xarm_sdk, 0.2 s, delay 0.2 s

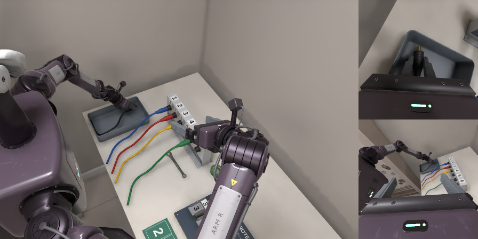R 470 -82 1450, -21 88 -44, 94 6 -33, 110. L 466 597 836, 57 6 -82, 36 -92 18, 23. Base. Camera 209 -509 2064, 29 57 -77, 90 -43 2
right.set_servo_cartesian([470.1, -82.0, 1450.3, -143.0, -56.9, 61.3])
right.set_gripper_position(850)
left.set_servo_cartesian([465.6, 596.6, 835.6, 167.8, -32.7, 28.2])
left.set_gripper_position(180)
base.move(0.0, 0.0, 0.0)

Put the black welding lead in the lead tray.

right.set_servo_cartesian([470.2, -81.7, 1450.3, -142.9, -56.9, 61.2])
left.set_servo_cartesian([473.5, 599.0, 828.8, 175.0, -31.6, 15.3])
left.set_gripper_position(2)
